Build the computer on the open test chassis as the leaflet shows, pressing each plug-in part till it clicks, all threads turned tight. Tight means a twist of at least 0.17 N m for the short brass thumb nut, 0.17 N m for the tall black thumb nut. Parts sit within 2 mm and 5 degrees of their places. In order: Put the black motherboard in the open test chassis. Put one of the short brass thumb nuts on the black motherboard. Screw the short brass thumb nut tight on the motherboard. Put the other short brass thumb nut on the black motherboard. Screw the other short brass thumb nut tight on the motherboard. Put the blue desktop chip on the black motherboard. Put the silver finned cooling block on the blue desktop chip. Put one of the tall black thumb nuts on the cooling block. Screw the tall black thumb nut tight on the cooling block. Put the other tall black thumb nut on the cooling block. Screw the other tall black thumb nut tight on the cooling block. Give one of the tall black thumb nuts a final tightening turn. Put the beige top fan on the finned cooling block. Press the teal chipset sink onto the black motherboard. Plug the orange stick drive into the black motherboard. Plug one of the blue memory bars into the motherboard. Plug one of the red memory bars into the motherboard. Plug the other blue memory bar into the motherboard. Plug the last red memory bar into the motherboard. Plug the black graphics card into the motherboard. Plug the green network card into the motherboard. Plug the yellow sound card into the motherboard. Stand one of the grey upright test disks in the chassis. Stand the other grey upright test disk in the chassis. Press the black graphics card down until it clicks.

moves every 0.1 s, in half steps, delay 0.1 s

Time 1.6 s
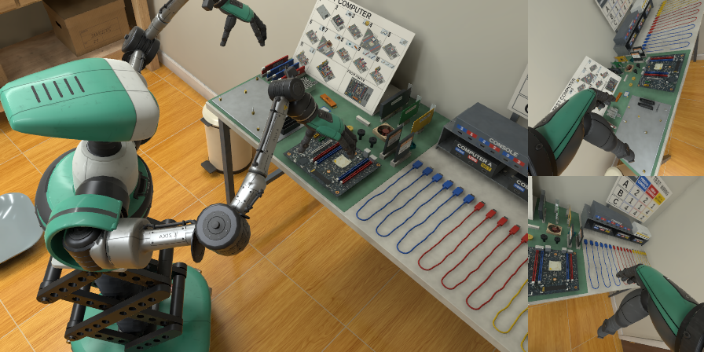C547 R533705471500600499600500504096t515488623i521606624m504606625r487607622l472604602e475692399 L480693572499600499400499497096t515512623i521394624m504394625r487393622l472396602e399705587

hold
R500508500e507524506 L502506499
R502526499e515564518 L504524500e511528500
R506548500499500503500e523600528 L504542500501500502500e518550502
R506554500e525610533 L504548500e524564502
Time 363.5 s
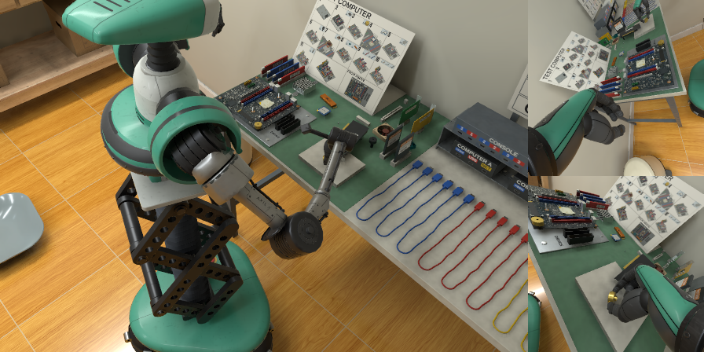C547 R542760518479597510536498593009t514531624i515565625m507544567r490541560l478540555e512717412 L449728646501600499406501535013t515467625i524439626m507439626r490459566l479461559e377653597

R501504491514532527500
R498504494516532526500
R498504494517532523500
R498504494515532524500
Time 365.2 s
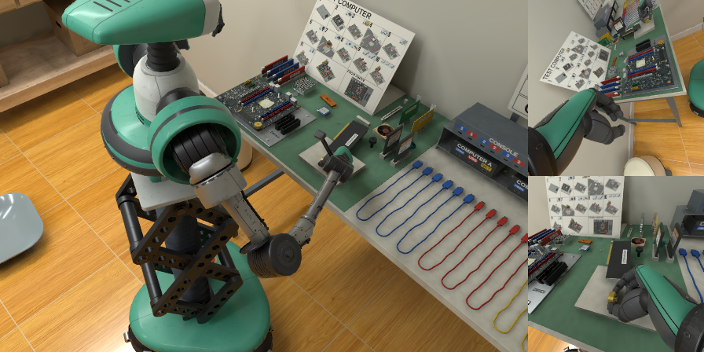C547 R541763517458576549577502563009t514531624i515565625m507544567r490541560l478540555e501722403 L449728646501600499406501535013t515467625i524439626m507439626r490459566l479461559e377653597

Rt500503499i500497499
Rt500501500i500499500
Rt500499500i500501500
Rt500499500i500501500
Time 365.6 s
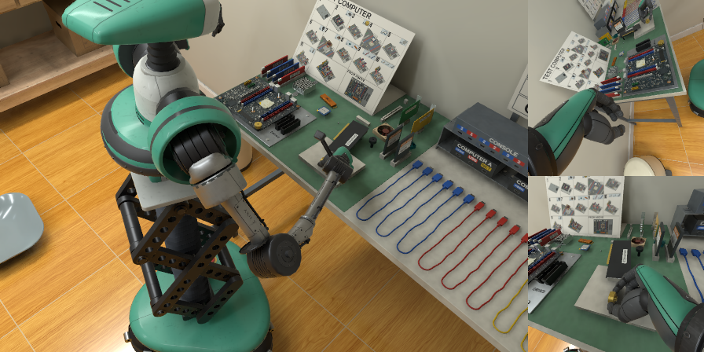C547 R541763517458576549577502563011t514529624i515566625m507544567r490541560l478540555e500722403 L449728646501600499406501535013t515467625i524439626m507439626r490459566l479461559e377653597

Rt500498500i500502500
Rt500497500i500503500
Rt500493500i500505500m500500501r500500501l500500501
Rt501494500m500500502r500500502l500500502
Rm500500502l501499503
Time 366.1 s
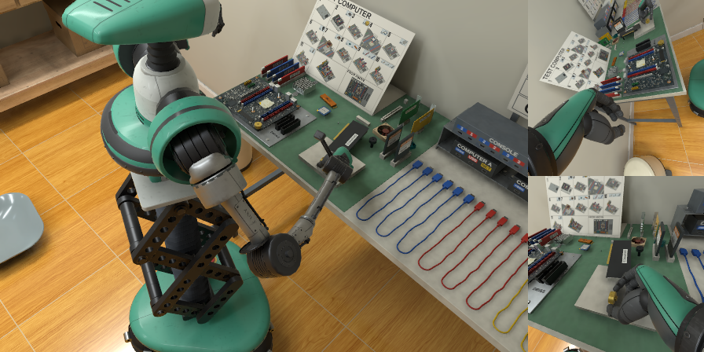C547 R541763517458576549577502563019t514524624i515571625m506544568r490541561l478540556e500722403 L448728646501600499406501535013t515467625i524439626m507439626r490459566l479461559e377653597

Rm500500505r500500502l501499503
Rm500500505r500500502
Rm500500502r500500502l500500502
Rm500500502r500500502
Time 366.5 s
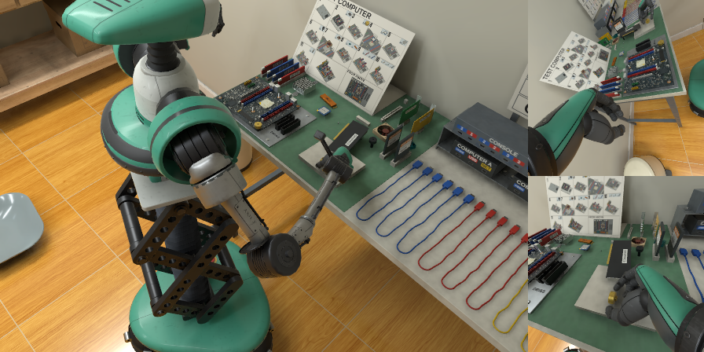C547 R541763517458576549577502563020t515522624i515571625m507544573r490541564l478539559e500722404 L449728646501600499406501535013t515467625i524439626m507439626r490459566l479461559e377653597

R500500500497500497500
R500498500493500494500r500499501
R498496501487500488500r500499501
R497496503481500484500
R494496507474500478500
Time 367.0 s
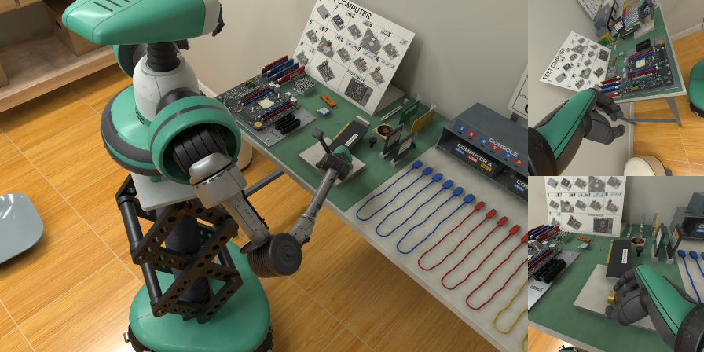C547 R541763516462582544577502563020t515522624i515571625m507544574r490540566l478539560e501722404 L449728646501600499406501535013t515467625i524439626m507439626r490459566l479461559e377653597

R494496507469502473500
R494494507466502472500
R494494507466502472500
R494496507465500470500
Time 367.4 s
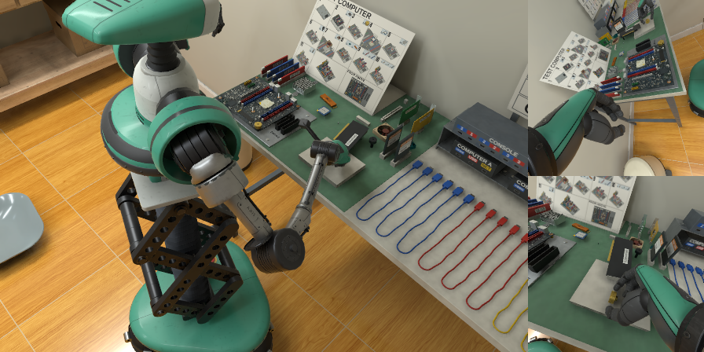C547 R540762517481596522578501562020t515522624i515571625m507544574r490540566l478539560e504723410 L448728646501600499406501535013t515467625i524439626m507439626r490459566l479461559e377653597

R495498508465500470500
R495498508465500470500e521502545
R494498507466500472500
R494498507466500472500
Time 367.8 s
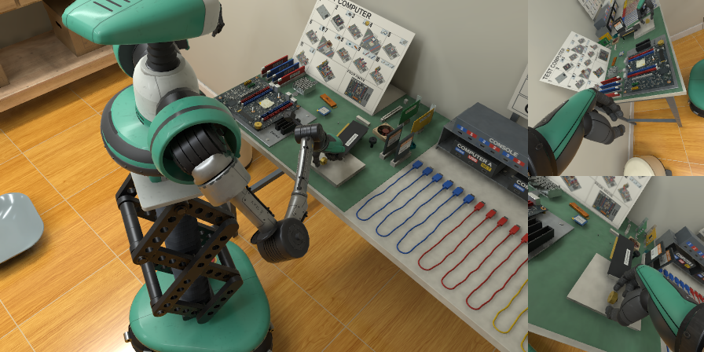C547 R540762518500600501578500562020t515522624i515571625m507544574r490540566l478539560e508724419 L448728646501600499406501535013t515467625i524439626m507439626r490459566l479461559e377653597

R492500507466500472500
R492502507465500470500
R494502507463498471500
R494502507464498473500
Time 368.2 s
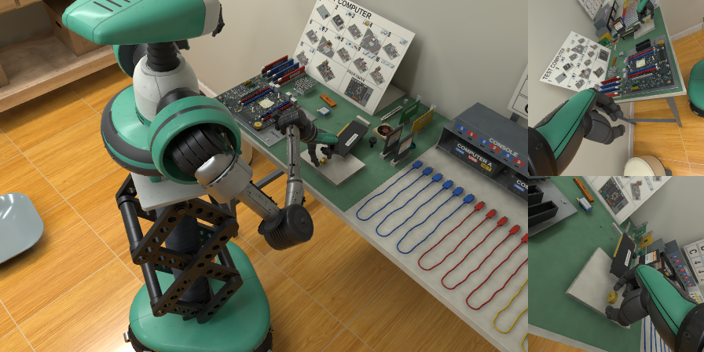C547 R540762518522594474578499563020t515522624i515571625m507544574r490540566l478539560e510725429 L448728646501600499406501535013t515467625i524439626m507439626r490459566l479461559e377653597

R494504507466500472500
R494504507466500472500
R494504507466500472500
R495504504472500476500
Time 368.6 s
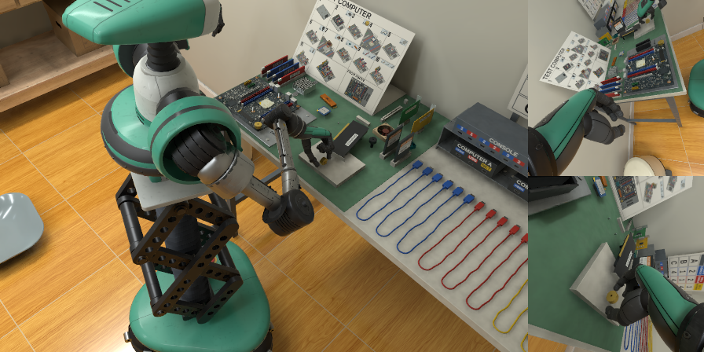C547 R539762518538581455578498563020t515522624i515571625m507544574r490540566l478539560e511725440 L449728646501600499406501535013t515467625i524439626m507439626r490459566l479461559e377653597

R497504503476500481500
R499502503482498487500
R498500501488498492500
R500500500496500495500
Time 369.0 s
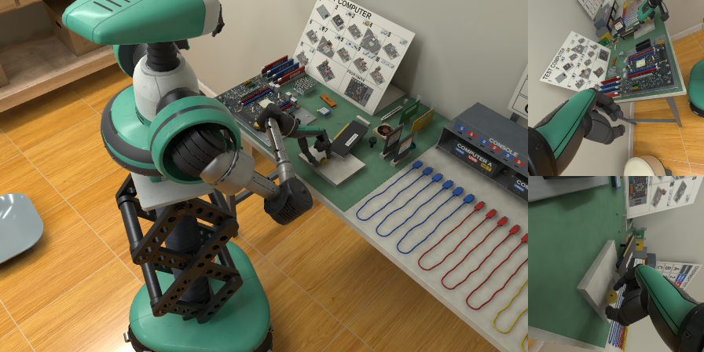C547 R539763519548568444577499564020t515522624i515571625m507544574r490540566l478539560e510725446 L448728646501600499406501535013t515467625i524439626m507439626r490459566l479461559e377653597

Re504494505
R500500500500500500500
hold
hold
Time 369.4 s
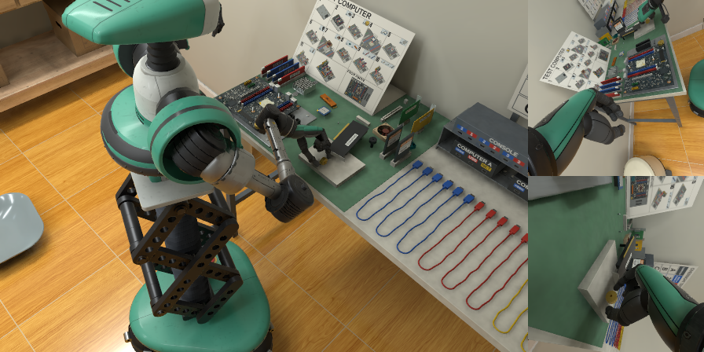C547 R539763519549566443577498564020t515522624i515571625m507544574r490540566l478539560e511724446 L449728646501600499406501535013t515467625i524439626m507439626r490459566l479461559e377653597

hold
R498504501
R496506501499498498500
hold
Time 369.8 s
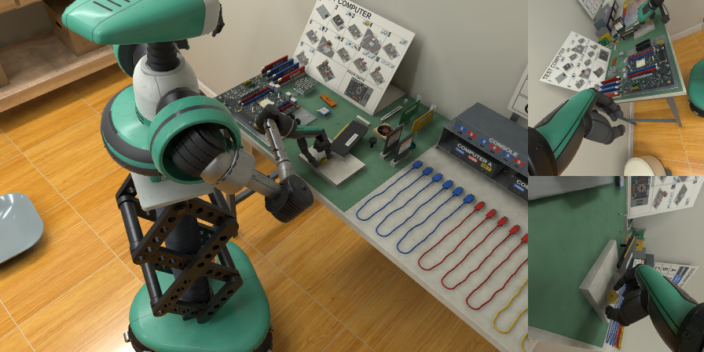C547 R539763519550566443576498564020t515522624i515571625m507544574r490540566l478539560e511724446 L449728646501600499406501535013t515467625i524439626m507439626r490459566l479461559e377653597

hold
R500500500
Rt501501500
Rt501505499i500495499m500500499r500500499l501500499
Rt500502500i499499500m499500500r500500501l501500500
Rt500502500i500499500r500501500
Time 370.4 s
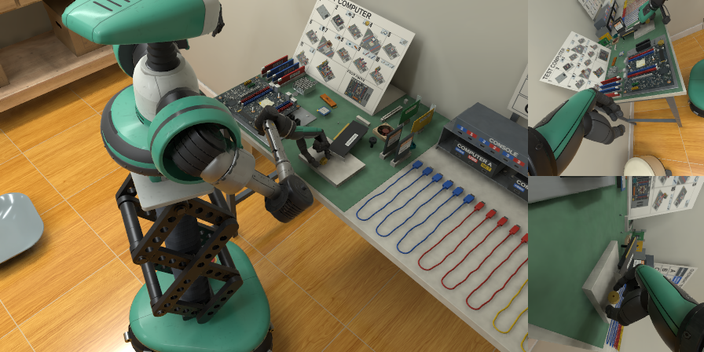C547 R539764519550566443576498565017t515525624i515570625m506543574r490540566l479539559e511724446 L449728646501600499406501535013t515467625i524439626m507439626r490459566l479461559e377653597

Rt500505499i500496499m500500498r500500499l500500499
Rt500500501i500499500m500500501r500501500l500500501
Rt500503500i500496500m500500499r500500499l500500499
Rt500501501i500499501m500500501r500500501l500500501
Rt500504500i500497500
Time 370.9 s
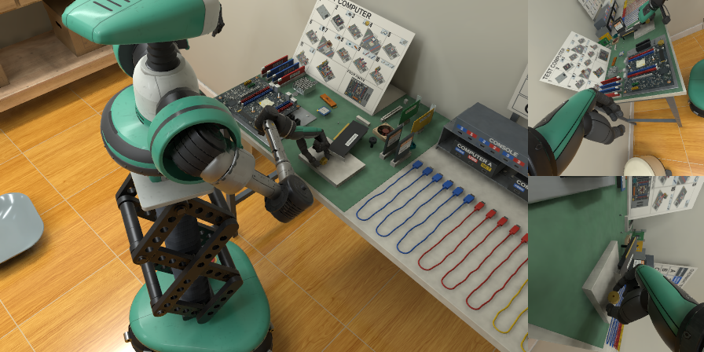C547 R539764519550566443576498565013t515527624i515567625m506543573r490541565l479539559e511724446 L449728646501600499406501535013t515467625i524439626m507439626r490459566l479461559e377653597

Rt500504500i500496500m500500501
Rt500504500i500496500
Rt500504500i500501500
Rt500503499i500497499l500500499
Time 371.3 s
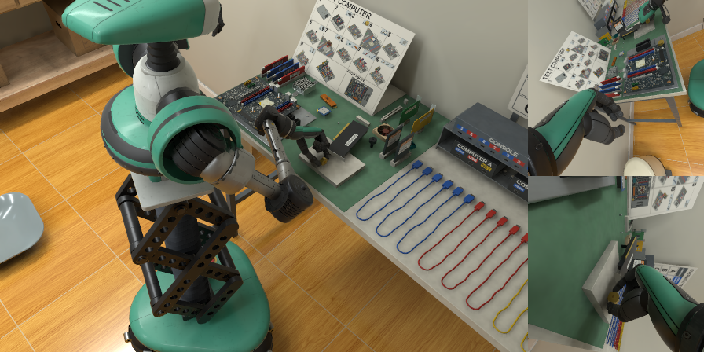C547 R539763519550566443576498565009t515531625i515566625m506543574r490540566l479539560e511724446 L448728646501600499406501535013t515467625i524439626m507439626r490459566l479461559e377653597

Rt500507498i501492498m500500498r500500497l500500498
Rt500508497i501489497m500500497l501500497
Rm500500497r500500497
Rt501509498m500500497r500500497l501501497
Rm500500497r500500497
